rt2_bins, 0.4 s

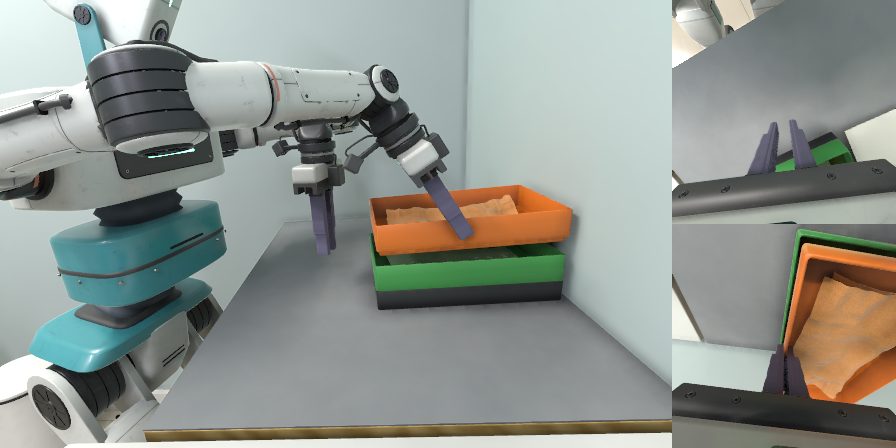R 612 116 141, 48 20 -85, -33 94 4, 3. L 360 129 92, 0 0 -100, 0 100 0, 20. Base. Camera 633 -457 330, -37 88 -29, 93 37 -9

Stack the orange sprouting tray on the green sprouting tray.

0 128 129 123 128 128 128 255 128 128 128 128 128 128 215 128 128 128
